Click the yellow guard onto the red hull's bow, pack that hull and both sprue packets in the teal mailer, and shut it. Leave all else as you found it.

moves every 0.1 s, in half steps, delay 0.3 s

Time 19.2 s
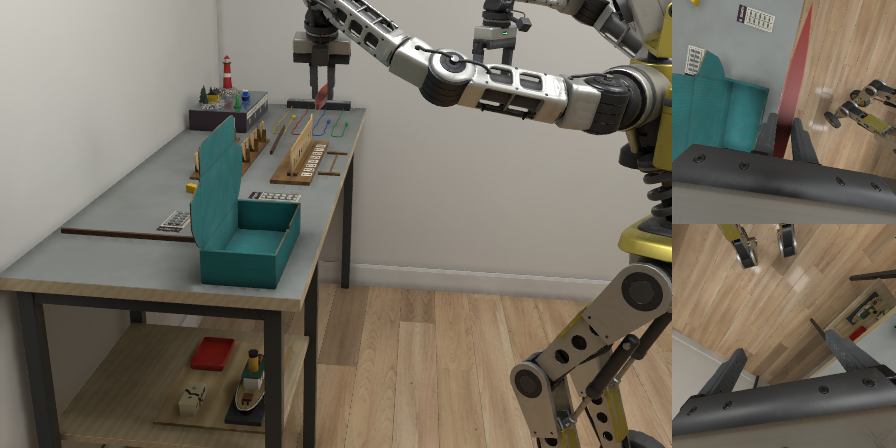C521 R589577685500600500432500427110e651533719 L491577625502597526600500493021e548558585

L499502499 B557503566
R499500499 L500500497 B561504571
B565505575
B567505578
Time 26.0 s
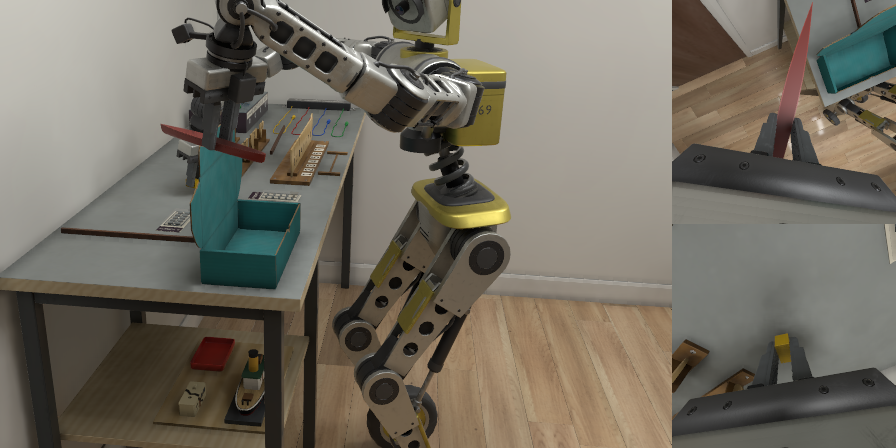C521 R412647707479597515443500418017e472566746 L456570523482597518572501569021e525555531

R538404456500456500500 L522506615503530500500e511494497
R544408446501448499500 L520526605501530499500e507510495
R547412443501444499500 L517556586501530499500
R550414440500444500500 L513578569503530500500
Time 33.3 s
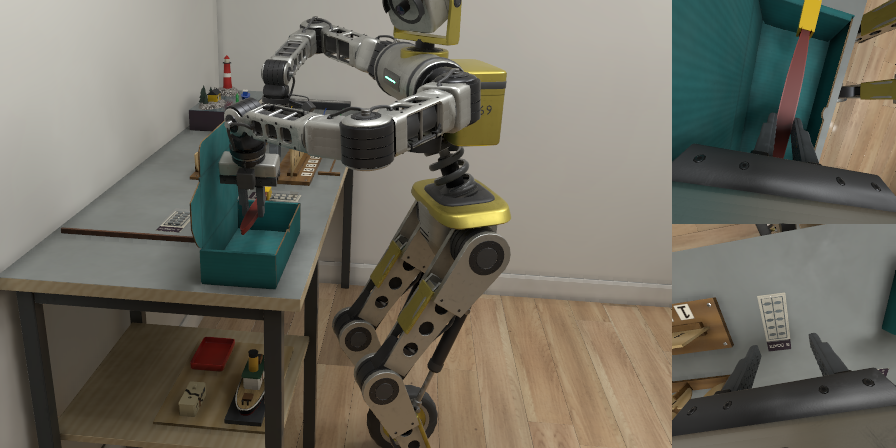C521 R465632700499600499488499401068e491563766 L460631600503597526599500488021e512576538

hold
hold
R501542499500500500497 L500532497500500500508
R501584499 L500564494
R500596500500500500497 L501582496
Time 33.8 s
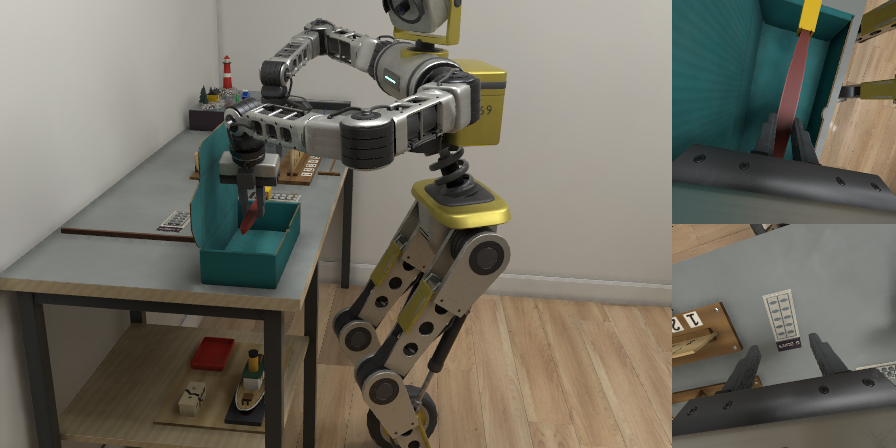C521 R465633701500600500486500401068e492563766 L460631600503597526599500488021e512576538

R500582500e478520483 L500580500
R500558500499500501497 L500568500
R500534500 L500550500
R500516500500500500497 L500526500
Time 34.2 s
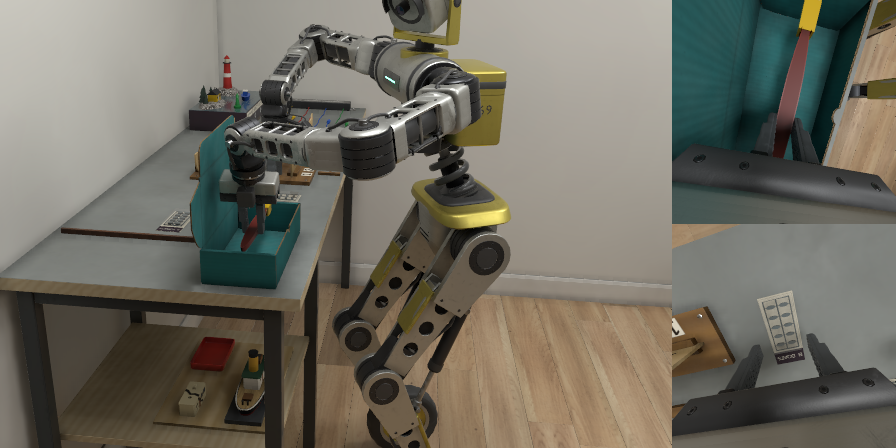C521 R465649701501600500486500401062e487568763 L460645599504597526599499488021e512583539

R500508500 L500508500499500501519
R500504500500500500497 L500502500
L500502500
R500500500500500500497
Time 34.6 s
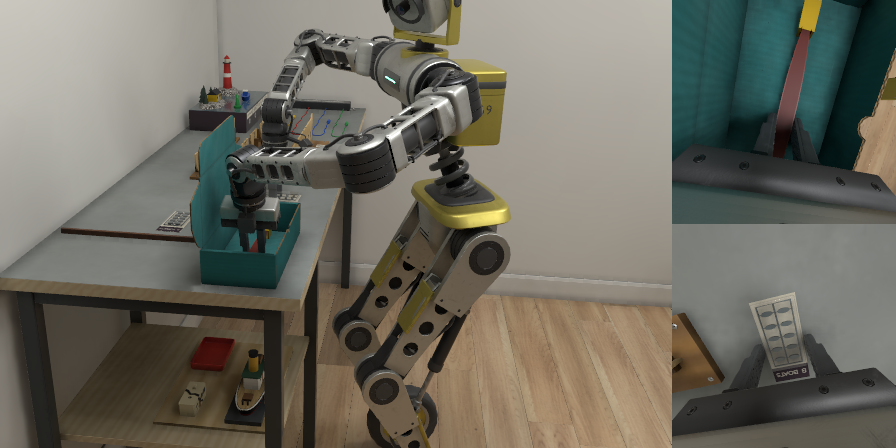C521 R465656701500600500485500401056e486570762 L460654599503597526599500488021e512586539

hold
hold
R500498500500500500497
hold
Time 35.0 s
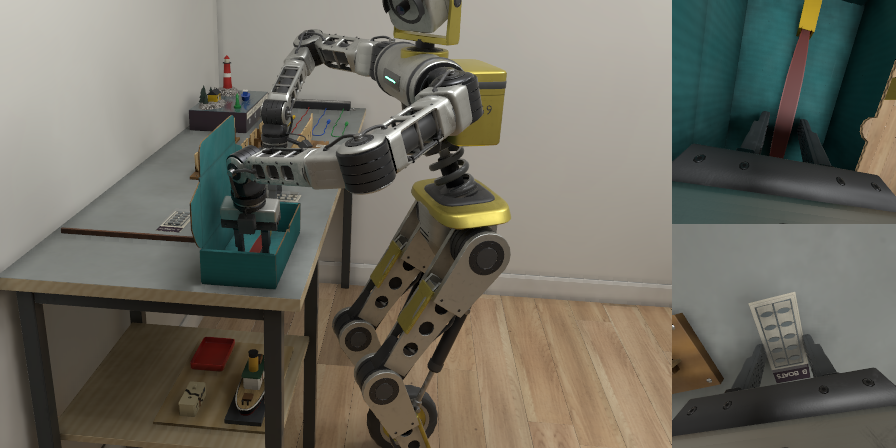C521 R465656701500600500485500401051e486570762 L460654599503597525599500488040e512586540

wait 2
R500464500 L500456500
R500424500 L500414500e502458489
R500394500 L503398497e502450489
R500388500 L509404490e509458487
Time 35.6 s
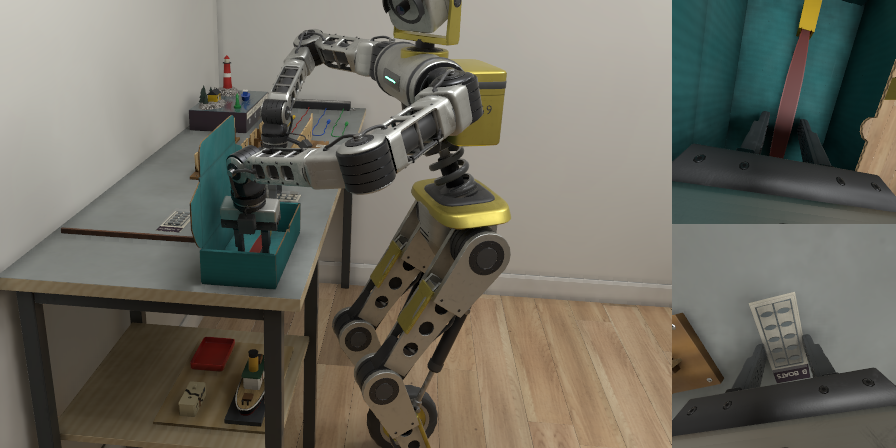C521 R465655701500600500485500401050e487569763 L460653599503597525599500488040e513585539

R500426500 L530422465493500499500e533464473
R503474500 L551440438487500502500e552466464
L563452422485500502500e568468459
R500502500 L570456418483500501500
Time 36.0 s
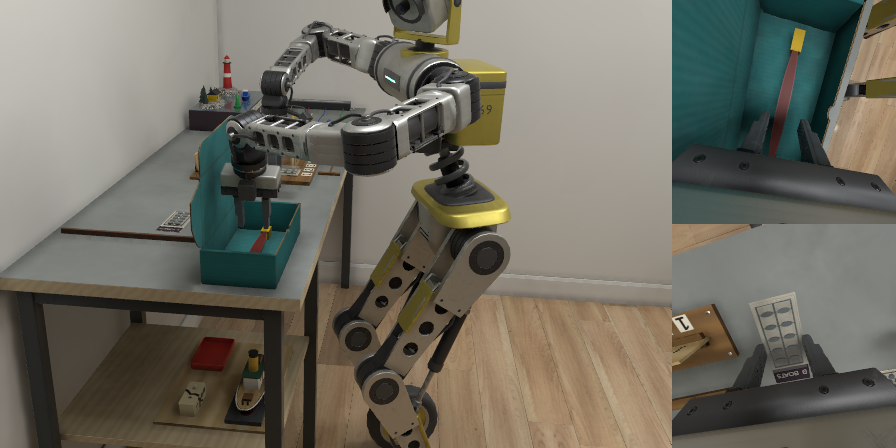C521 R465633701500600500486500401050e492563766 L462632597503597525599500488040e516575535

L570456415483500501500
L570458415483500501500
L570458415482500499500
L566460419483500501500
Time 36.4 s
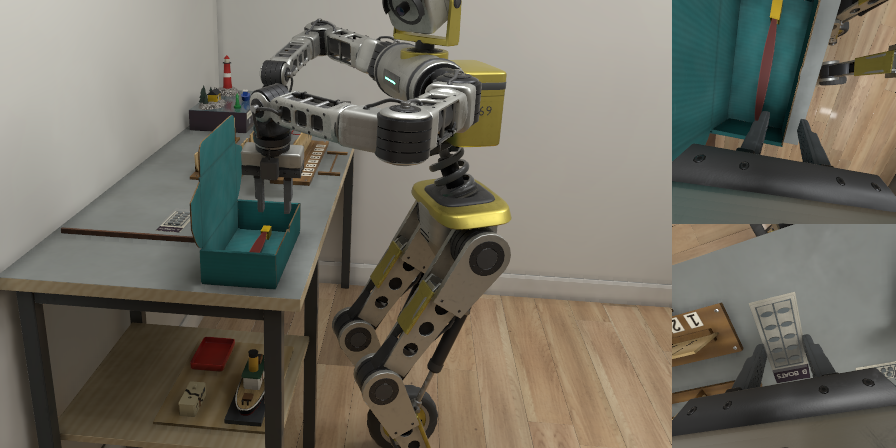C521 R465632701500600500485500401050e492563766 L476621581501599513599501488040e533569526

L540474450489500501500
L515492484
hold
hold
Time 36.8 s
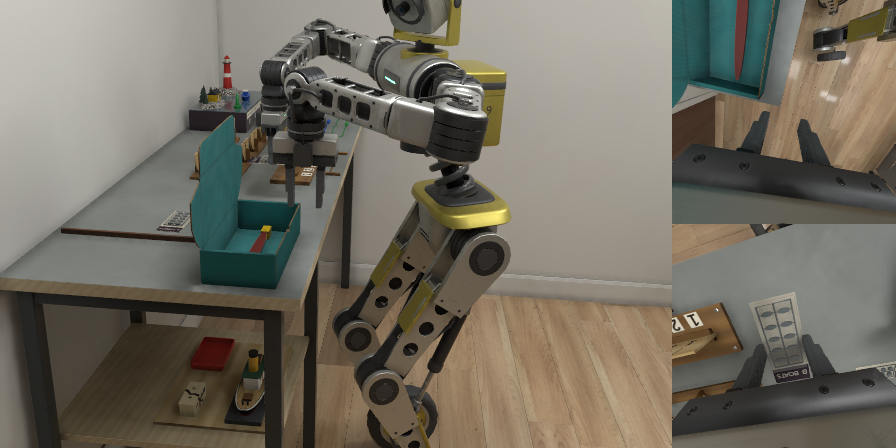C521 R465632701500600500485500401050e492563766 L490612563499600501599501489040e550568523

hold
B499500501
B494500510
B488500522
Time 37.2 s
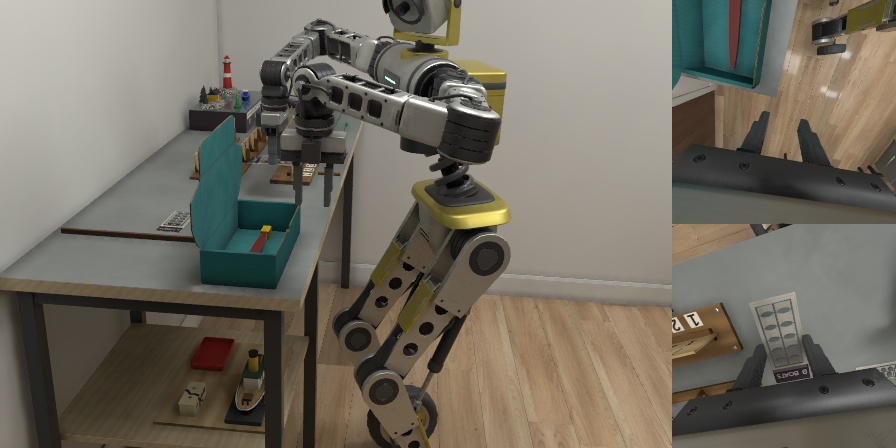C521 R465632701500600500485500401050e492563766 L491612563500600500599500488040e550568523

R501498499 L504498498 B485500529
B488500522
L497500500
R499502501
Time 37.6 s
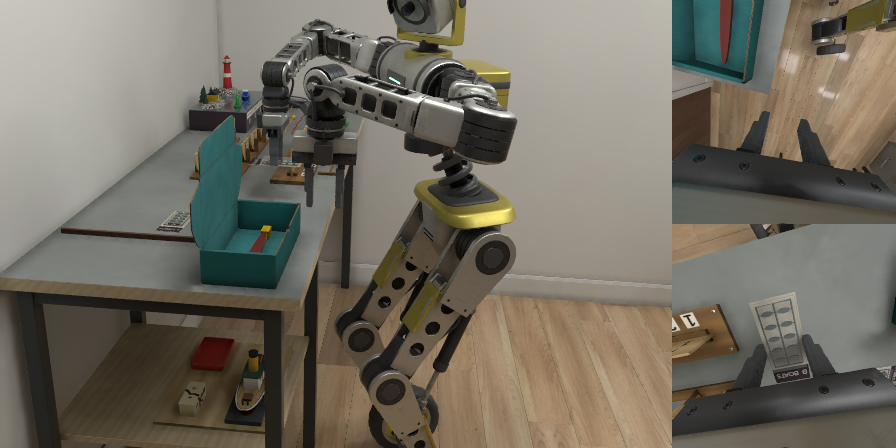C521 R467632697500600500491500400050e490563763 L500612560500600500600500494040e561568523

hold
hold
hold
hold
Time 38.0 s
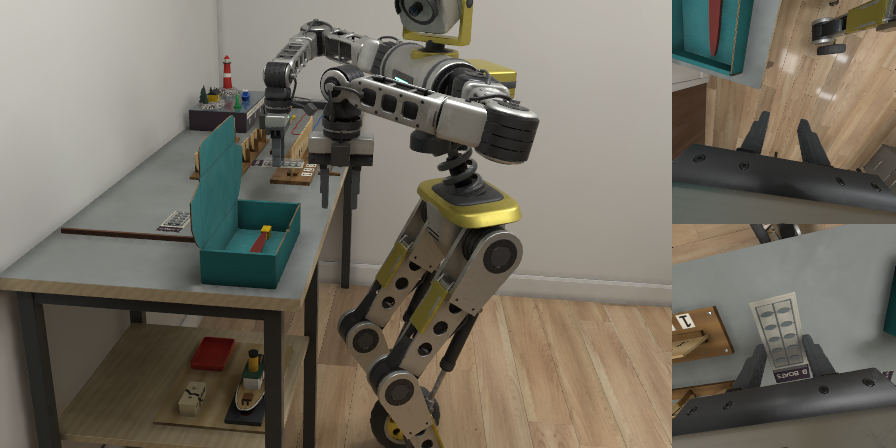C521 R467632695500600500492500400050e489563763 L502612560500600500600500495040e564568524

R499456477500516500500
R498410455500530500500
R496394445500536500500
R496396445500536500500e470446456
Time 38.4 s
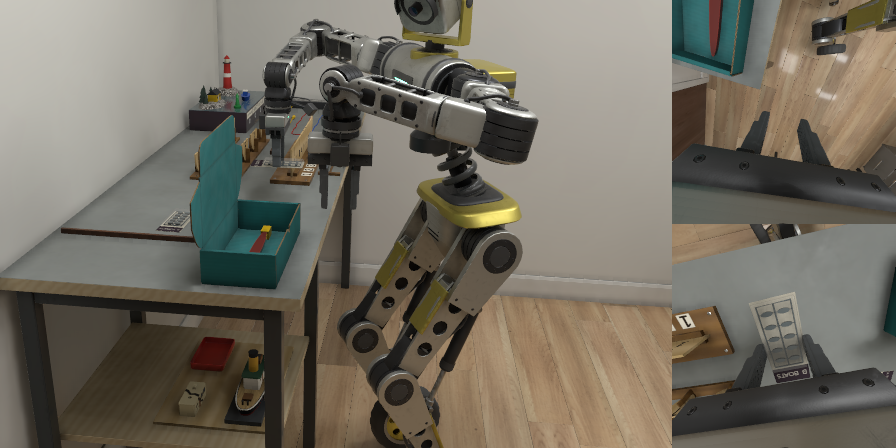C521 R467629694500600500488500401050e488562762 L502612560500600500600500495040e564568524

R496394445500536500500e474438452
R496394445500536500500e479438449
R497400443499536499500e483440447
R497406441499536499500
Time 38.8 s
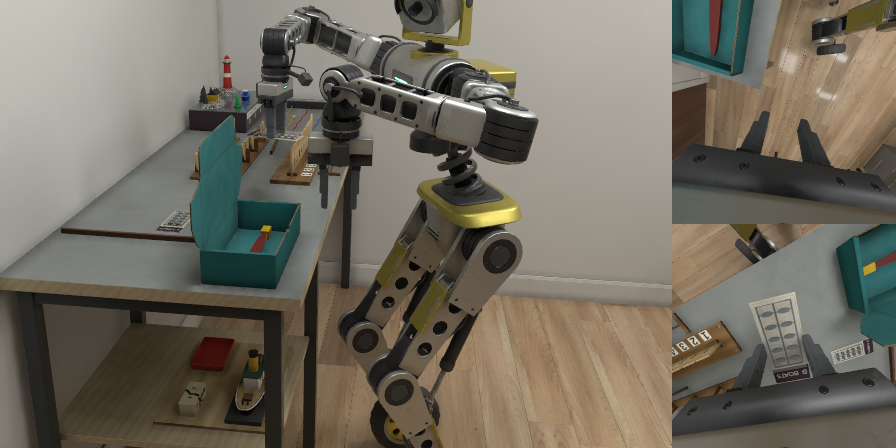C521 R466606682500600500462500408050e482551752 L502612560500600500600500495040e564568524

R497420432500534500500
R496438421500534500500
R493462407500536500500
R493482396500536500500e486462400
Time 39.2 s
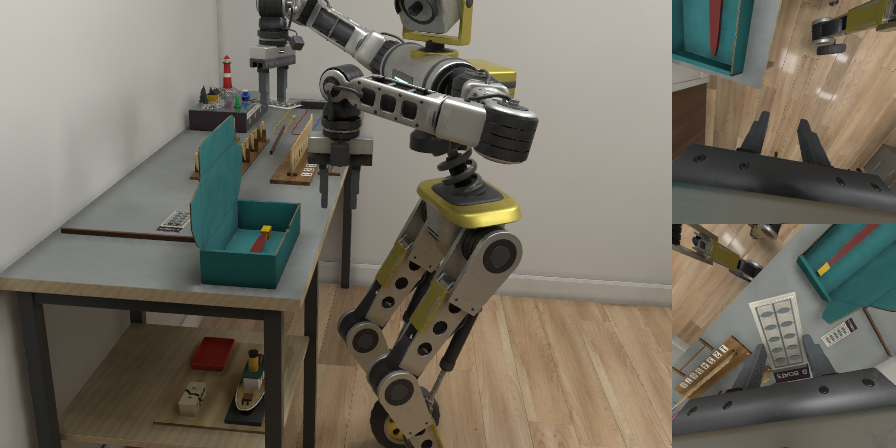C521 R466585669500600500438500421050e478538739 L502612560500600500600500495040e564568524

R492498390500536500500e490470396
R494510391499536501500
R493532401499536501500
R492552414499536501500
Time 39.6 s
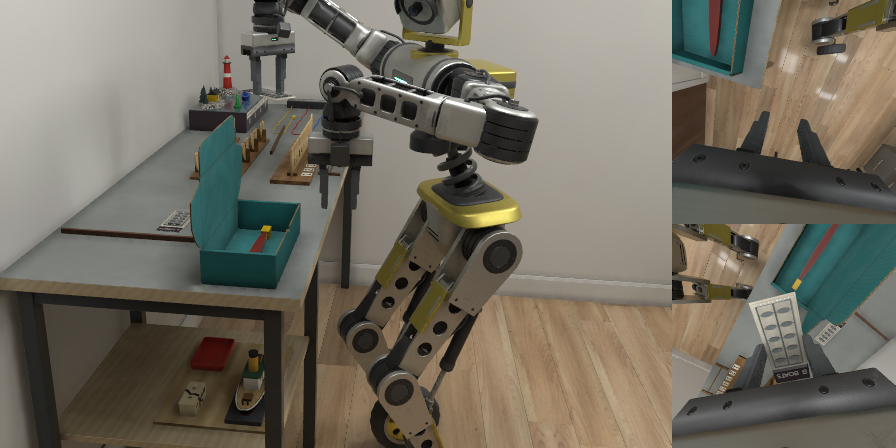C521 R464580647501600501419501441050e475530717 L502612560500600500600500495040e564568524

R494574427499536501500
R494592438499534501500
R495602444499534499500e489536441
R495606446499536499500
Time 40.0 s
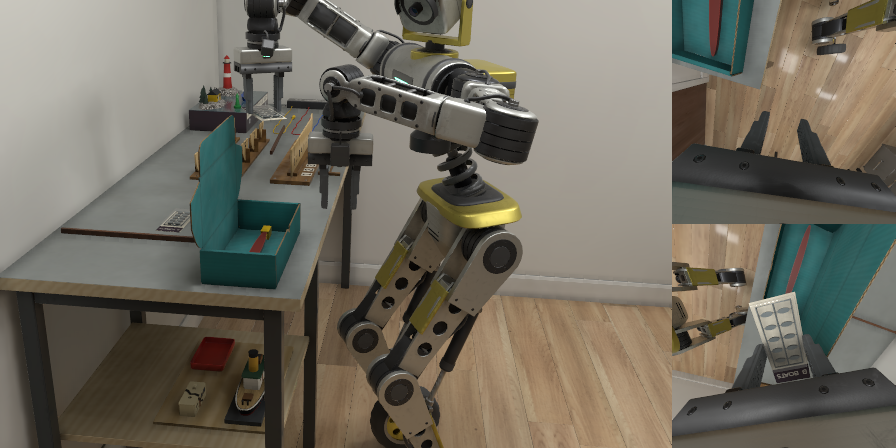C521 R463590627500600501406500465050e473532698 L502612560500600500600500495040e564568524

R495606446499536501500
R495606446499536501500
R496606448499536501500
R495598452499532501500
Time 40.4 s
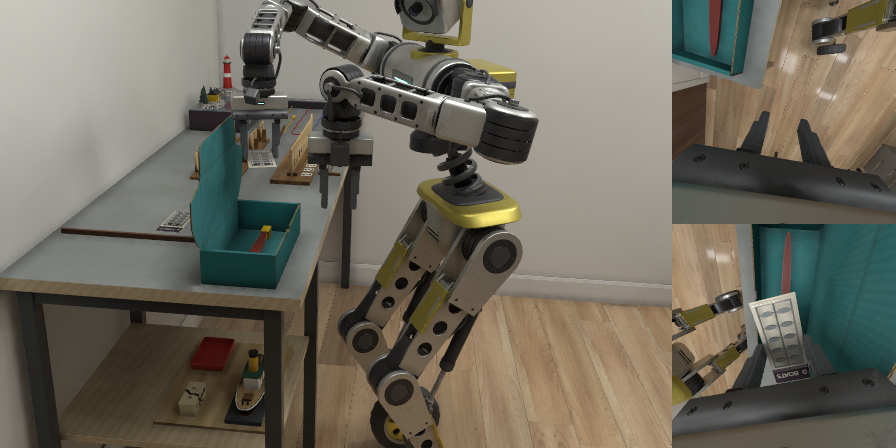C521 R462609616501600500401501488050e471538688 L502612560500600500600500495040e564568524

R497560470500520500500
R498522490
hold
hold
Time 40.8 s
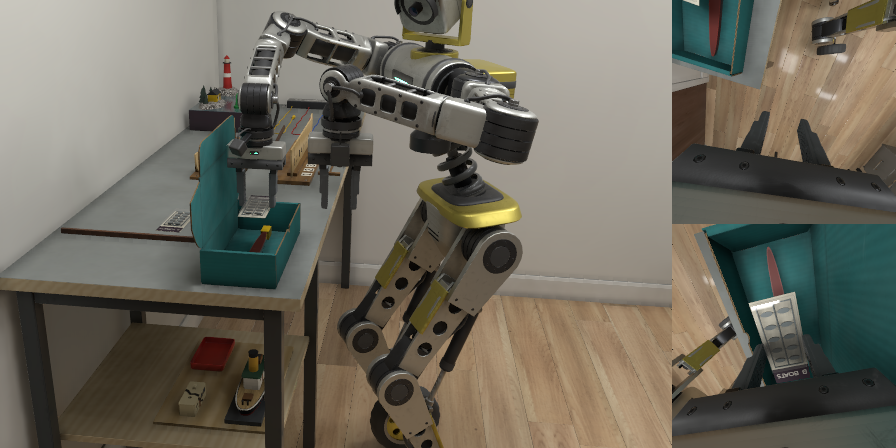C521 R462631605500600500401500514050e472553672 L502612559500600500600500495040e564568524

hold
R497528503499498501500
R496556504499496501500
R497570503
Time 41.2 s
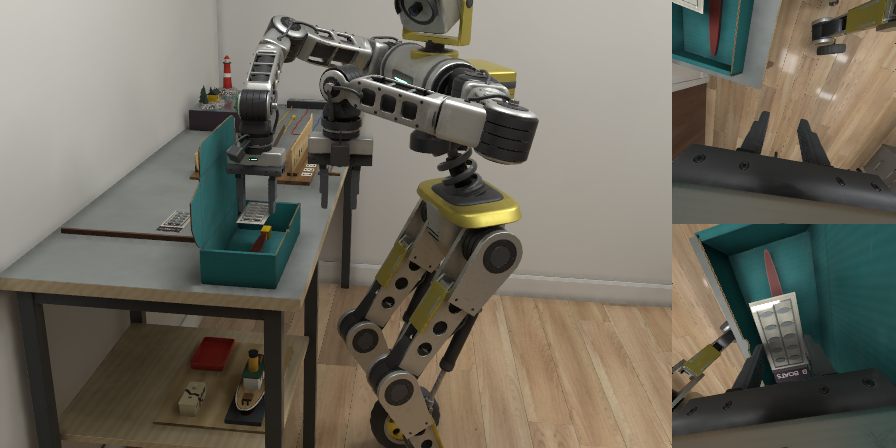C521 R461632605500600500401500514050e472553672 L502612560500600500600500495040e564568524

R500568500
R500556500
R500538500
R500520500
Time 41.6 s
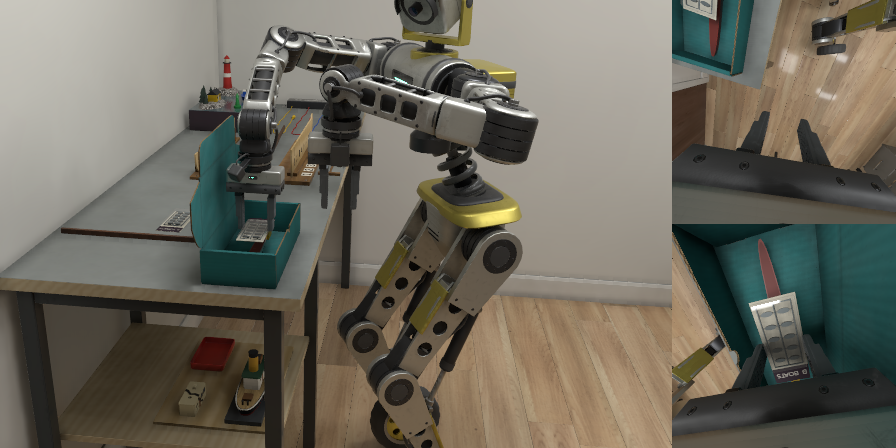C521 R461643606500600500401500512050e471558671 L502612560500600500600500495040e564568524

R500506500500500500511
R500502500
hold
R500502500
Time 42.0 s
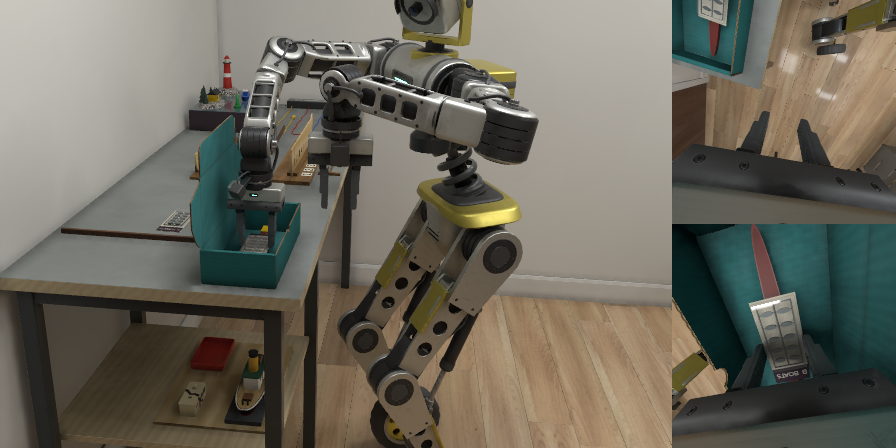C521 R461651606500600500401500512050e471564670 L502612560500600500600500495040e564568524

hold
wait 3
R500454500e502466504
R500408500e502438513
R500388500e504432520
